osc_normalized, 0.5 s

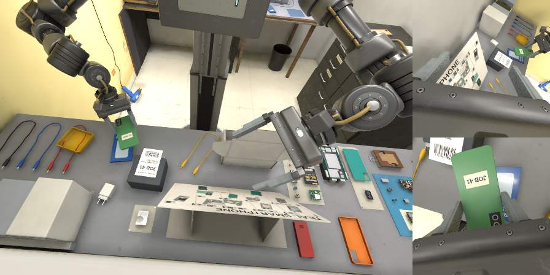R 414 -274 981, 25 26 -93, 50 -86 -11, 70. L 616 142 1244, 28 -77 -57, -92 -39 7, 110. Base. Camera 807 55 1584, -55 -1 -83, -13 99 7

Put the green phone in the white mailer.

[-0.165, 0.682, -0.019, 0.002, -0.072, 0.537, -0.20, 0.000, 0.000, 0.000, 0.000, 0.000, 0.000, -1.00, 0.000, 0.000, 0.000]
